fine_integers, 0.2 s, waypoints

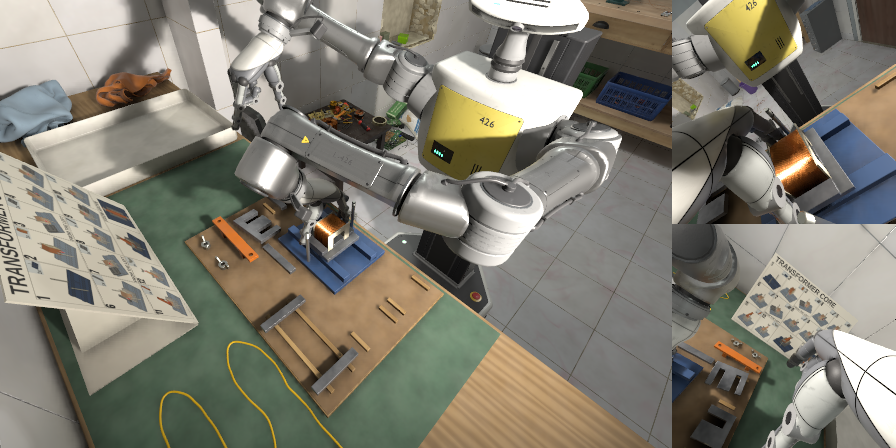R 536 -269 247, 0 0 -100, 100 -2 0, 72, tips 9 -9 133, 16 111 135, 7 47 80, -11 43 71. L 534 -60 69, -1 4 -100, 100 4 -1, 95, tips 9 6 134, 26 -106 136, 8 -106 135, -11 -47 60. Base. Camera 844 303 602, -46 -49 -74, -75 66 3
53554,-26860,24677,22441,21932,24,7154,892,-881,13337,1617,11053,13477,696,4733,7991,-1057,4337,7109,53440,-6000,6884,-21538,-22436,-348,9520,936,556,13437,2611,-10592,13640,774,-10575,13525,-1089,-4712,6021,0,0,0

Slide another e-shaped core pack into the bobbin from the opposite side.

53547,-26851,24692,22439,21929,26,7118,917,-902,13380,1618,11067,13507,697,4747,7943,-1060,4380,7121,53442,-5997,6883,-21542,-22431,-353,10045,943,826,13312,2611,-10869,13597,774,-10975,13525,-1088,-4719,6023,-5,15,-2
